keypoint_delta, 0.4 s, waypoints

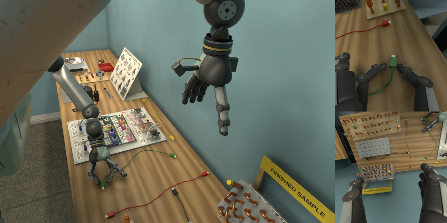R 109 285 467, 0 100 0, -38 0 93, 126, tips 0 -75 145, 23 74 147, 0 74 147, -23 74 147. L -243 787 672, 27 69 -67, -96 19 -19, 21, tips 0 22 144, 23 -93 137, 0 -17 147, -23 -92 138. Base. Camera 807, 3 53 85, 100 -5 0

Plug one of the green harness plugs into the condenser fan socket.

R499500500 L492505501509500501516495507t500503501i500500500m500500500r500500500 B500500500
